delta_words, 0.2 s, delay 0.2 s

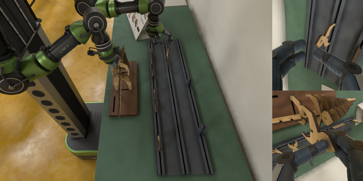R -119 540 572, 17 86 48, -2 -48 87, 0, tips 0 8 135, 12 21 151, -12 22 150. L 119 642 802, 50 87 4, -86 50 -7, 11, tips 0 0 141, 12 -28 147, -12 -28 147. Base. Camera 810, -5 80 59, 100 7 0

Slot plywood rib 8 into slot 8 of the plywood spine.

R left 5 down 29 away 24 ccw 4t500503498i500492498m500492498 L right 12 down 27 away 9 cw 4 open 1t500500500i500500500m500500500 B500500500
